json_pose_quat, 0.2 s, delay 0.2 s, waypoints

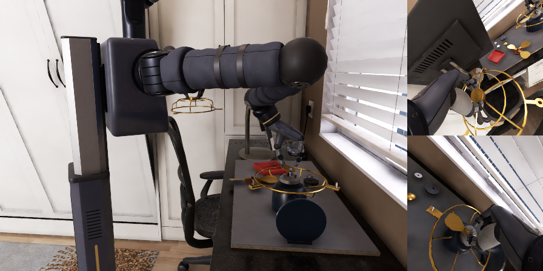R 473 -274 166, -6 -9 -99, 84 -54 0, 13, tips 15 27 124, 16 67 125, 6 43 73, -10 40 65, -21 39 58. L 404 322 325, 0 0 -100, -87 49 1, 33, tips 15 -24 124, 23 -71 126, 7 -72 125, -10 -43 56, -22 -42 51. Base. Camera -117 -932 454, 41 89 -23, 91 -42 -2
{"right": {"position": [0.473, -0.274, 0.166], "rotation": [0.023, 0.875, 0.482, -0.046], "gripper": 0.013, "thumb": [0.015, 0.027, 0.124], "index": [0.016, 0.067, 0.125], "middle": [0.006, 0.043, 0.073], "ring": [-0.010, 0.040, 0.065], "little": [-0.021, 0.039, 0.058]}, "left": {"position": [0.404, 0.322, 0.325], "rotation": [0.001, 0.504, -0.864, -0.003], "gripper": 0.033, "thumb": [0.015, -0.024, 0.124], "index": [0.023, -0.071, 0.126], "middle": [0.007, -0.072, 0.125], "ring": [-0.010, -0.043, 0.056], "little": [-0.022, -0.042, 0.051]}, "base": [0.000, 0.000, 0.000]}

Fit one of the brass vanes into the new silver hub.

{"right": {"position": [0.474, -0.249, 0.176], "rotation": [0.027, 0.757, 0.652, -0.034], "gripper": 0.016, "thumb": [0.015, 0.025, 0.125], "index": [0.015, 0.067, 0.126], "middle": [0.006, 0.043, 0.075], "little": [-0.021, 0.039, 0.059]}, "left": {"position": [0.404, 0.322, 0.326], "gripper": 0.018, "thumb": [0.017, -0.043, 0.119], "index": [0.024, -0.062, 0.123], "middle": [0.005, -0.062, 0.121], "little": [-0.021, -0.042, 0.051]}}
